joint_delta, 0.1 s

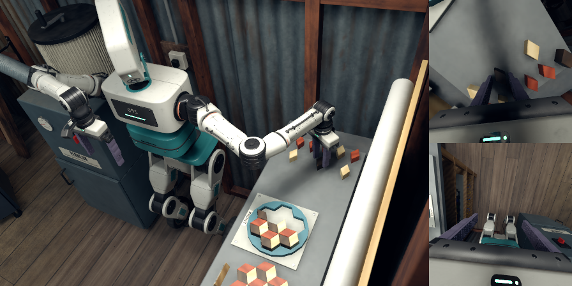R joints 134 3 -95 77 -47 97 -106, 370 42 1174, 0 0 -100, 0 -100 0, 128. L joints 93 61 88 94 -92 -89 -8, -82 668 913, 0 0 -100, -55 -83 0, 46. Torso joints 343. Base. Camera 877 923 2073, -55 -43 -71, -47 87 -16

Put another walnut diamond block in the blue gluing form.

L500500501500500501500475
